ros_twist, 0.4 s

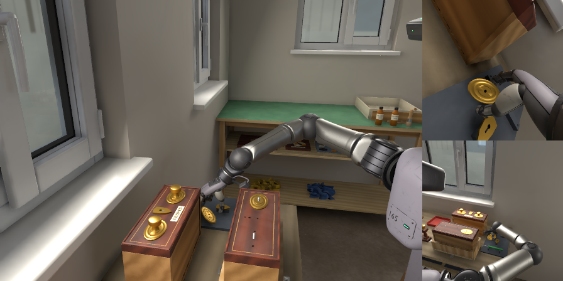R 541 -314 36, 0 0 -100, 100 -6 0, 54, tips 13 6 104, 20 73 105, 5 73 105, -8 34 55. Base. Camera 676 578 603, -14 -93 -34, -99 15 0

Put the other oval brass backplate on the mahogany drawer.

twist: {linear: {x: -0.018, y: 0.007, z: -0.006}, angular: {x: 0.00, y: 0.00, z: 0.00}}
gripper: {position: 0.054}
thumb: {thumb_x: 0.000, thumb_y: 0.000, thumb_z: 0.000}
index: {index_x: 0.000, index_y: 0.000, index_z: 0.000}
middle: {middle_x: 0.000, middle_y: 0.000, middle_z: 0.000}
ring: {ring_x: 0.000, ring_y: 0.000, ring_z: 0.000}
cmd_vel: {linear: {x: 0.000, y: 0.000}, angular: {z: 0.000}}
